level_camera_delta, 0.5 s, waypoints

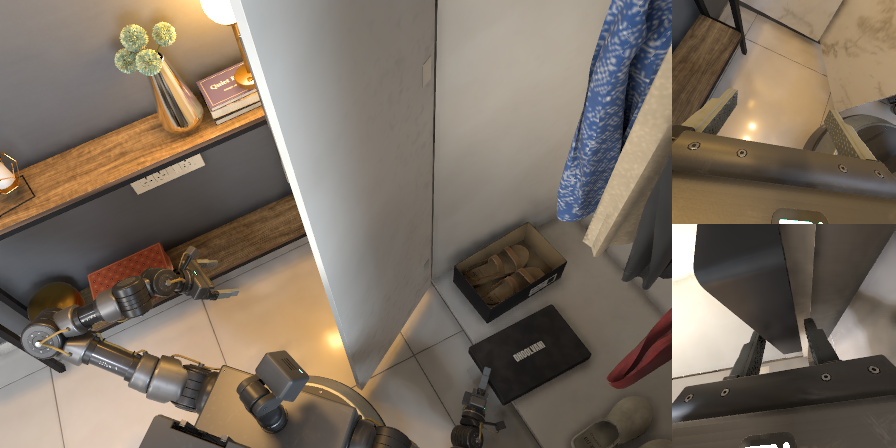R 238 1802 583, 40 0 92, 0 100 0, 50. L -501 1366 749, 55 73 40, 60 -2 -80, 110. Camera 1899, -11 83 55, 99 13 0

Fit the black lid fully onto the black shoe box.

R500500500500500500494
